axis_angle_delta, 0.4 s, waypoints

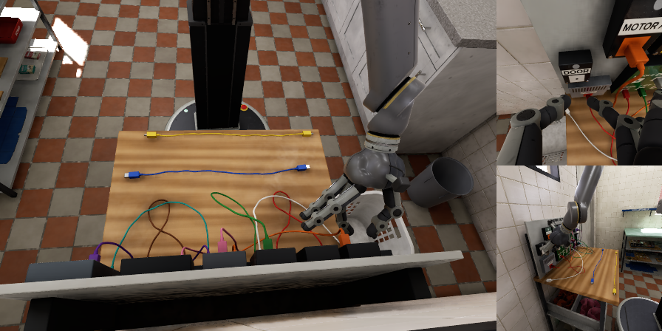R 742 210 995, 67 -11 -73, -21 -98 -4, 28, tips 0 -27 176, 30 125 157, 0 24 178, -30 115 165. Camera 862 -120 1565, -45 17 -88, 16 98 11

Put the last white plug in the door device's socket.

position: -5.9 0.3 0.0; rotation: -0.56 0.40 -0.73 3.2; gripper: 2.6; thumb: 0.0 0.3 0.0; index: 0.0 0.0 0.0; middle: 0.0 -0.2 0.0; ring: 0.0 0.8 -0.7
